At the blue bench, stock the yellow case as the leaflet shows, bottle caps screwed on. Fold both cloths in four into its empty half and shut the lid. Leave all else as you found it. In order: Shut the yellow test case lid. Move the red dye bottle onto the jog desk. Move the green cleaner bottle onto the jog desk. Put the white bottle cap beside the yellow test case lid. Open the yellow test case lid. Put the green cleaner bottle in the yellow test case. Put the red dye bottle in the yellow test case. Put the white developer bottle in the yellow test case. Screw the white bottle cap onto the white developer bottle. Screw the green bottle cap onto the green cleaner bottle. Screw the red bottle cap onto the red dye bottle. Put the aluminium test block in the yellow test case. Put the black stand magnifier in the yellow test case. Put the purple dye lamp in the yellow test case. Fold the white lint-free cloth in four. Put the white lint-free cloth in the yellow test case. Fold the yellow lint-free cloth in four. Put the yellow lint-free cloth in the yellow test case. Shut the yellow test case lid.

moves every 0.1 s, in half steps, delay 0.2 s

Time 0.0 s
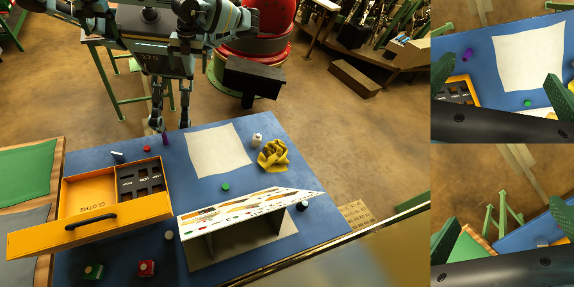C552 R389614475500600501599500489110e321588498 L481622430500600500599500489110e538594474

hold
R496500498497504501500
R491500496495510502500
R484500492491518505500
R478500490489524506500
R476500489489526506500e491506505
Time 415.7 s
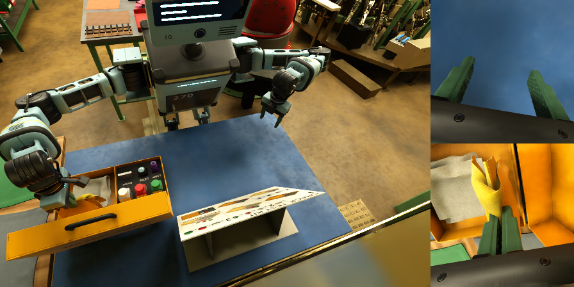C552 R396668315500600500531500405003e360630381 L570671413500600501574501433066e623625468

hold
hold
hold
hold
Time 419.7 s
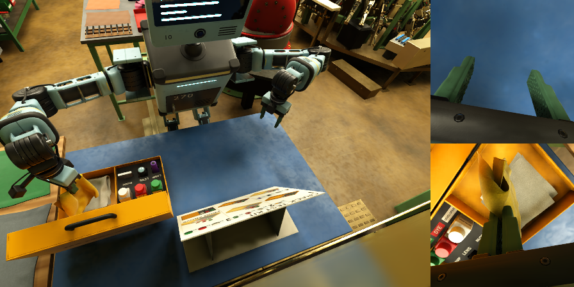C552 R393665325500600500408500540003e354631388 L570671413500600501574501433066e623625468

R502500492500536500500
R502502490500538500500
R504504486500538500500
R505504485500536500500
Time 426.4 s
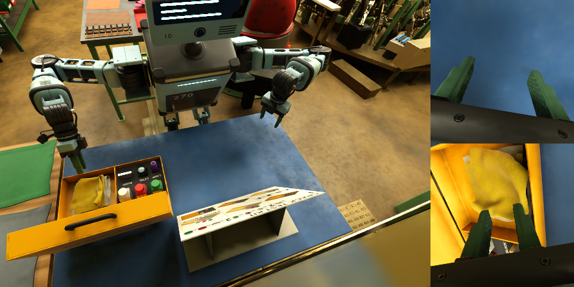C552 R384676351514590459470544585037e337636440 L570671413499600501574501433066e623625468

R486480458525486512500
R486482458524486511505
R489486466520488509500
R493488477515492507500
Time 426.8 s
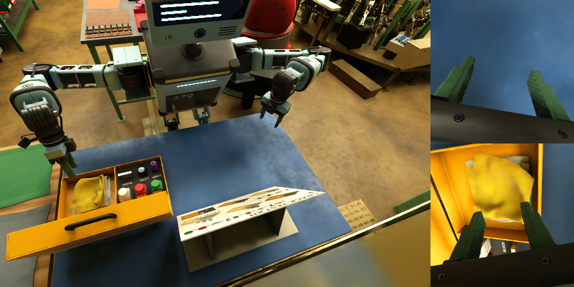C552 R380670343510597478458524587050e339634421 L570671413500600501574501433066e623625468

R497494488507496503500
hold
hold
hold
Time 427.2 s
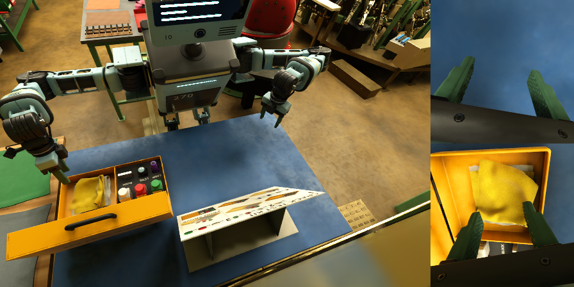C552 R380669340508599485454517587050e341634414 L570671413500600501574501433066e623625468

R502498501499490502500
R506498501501480503503
R509498500503472503500
R509498500504466506500
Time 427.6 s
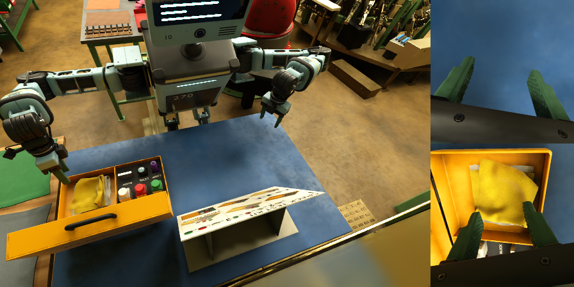C552 R380669340508599486447516583053e341634414 L570671413500600501574501433066e623625468

R511498501504464506500
R513498501504464506500
R511496501504464506500
R511496501502464505503
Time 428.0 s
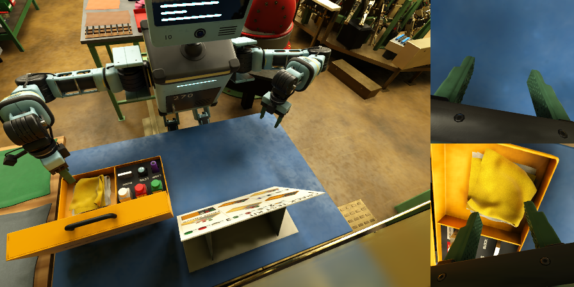C552 R383668340507599491424511564053e342634410 L570671413500600501574501433066e623625468

R511498501502464505500
R511498501504464506504
R512496499504464506500
R512496499502464505500
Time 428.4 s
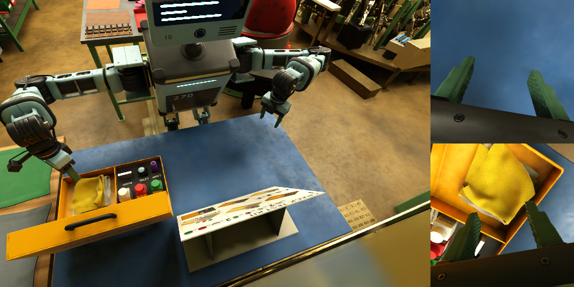C552 R385667340505600494410507544057e344634407 L570671413500600501574501433066e623625468

R511498501503464503500
R511498501503464503500
R511498501502464505503
R512498499500462504500
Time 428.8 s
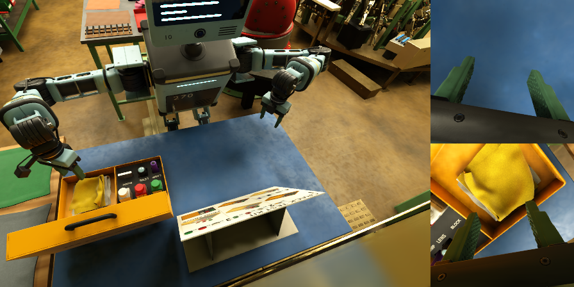C552 R387667340503600498402503517057e345634403 L570671413500600501574501433066e623625468

R513498500501462503500
R511498501501464503500
R511498501501464503500
R513498500501464503500
